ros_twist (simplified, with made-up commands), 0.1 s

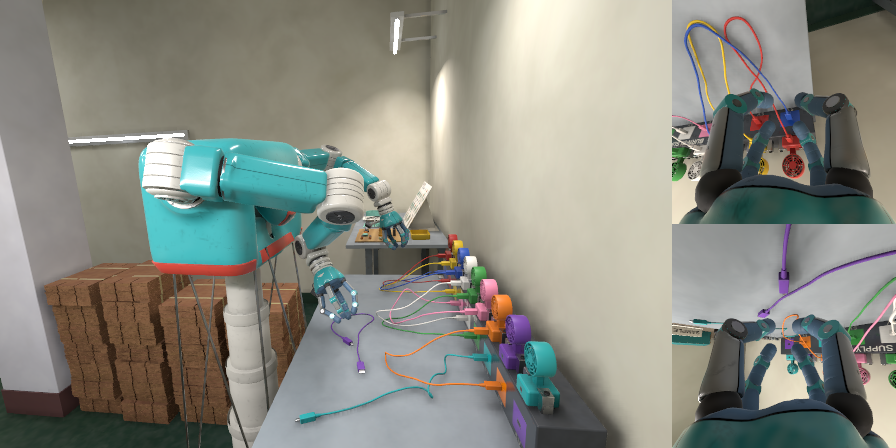R 297 -47 77, 52 -46 -71, 85 19 50, 29, tips 0 -22 123, 21 0 123, 0 21 123, -21 0 123. L 411 426 134, 34 -6 -94, -51 82 -24, 35, tips 0 24 123, 24 0 123, 0 -24 123, -24 0 123. Base. Camera 466 -827 465, -22 96 -19, 97 22 -5

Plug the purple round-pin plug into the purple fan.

right_twist: {linear: {x: 0.023, y: -0.025, z: -0.121}, angular: {x: 0.00, y: 0.00, z: 0.00}}
right_gripper: {position: 0.029}
right_thumb: {thumb_x: 0.000, thumb_y: 0.000, thumb_z: 0.000}
right_index: {index_x: 0.000, index_y: 0.000, index_z: 0.000}
right_middle: {middle_x: 0.000, middle_y: 0.000, middle_z: 0.000}
right_ring: {ring_x: 0.000, ring_y: 0.000, ring_z: 0.000}
left_twist: {linear: {x: 0.000, y: 0.000, z: 0.000}, angular: {x: 0.00, y: 0.00, z: 0.00}}
left_gripper: {position: 0.035}
left_thumb: {thumb_x: 0.000, thumb_y: 0.000, thumb_z: 0.000}
left_index: {index_x: 0.000, index_y: 0.000, index_z: 0.000}
left_middle: {middle_x: 0.000, middle_y: 0.000, middle_z: 0.000}
left_ring: {ring_x: 0.000, ring_y: 0.000, ring_z: 0.000}
cmd_vel: {linear: {x: 0.000, y: 0.000}, angular: {z: 0.00}}
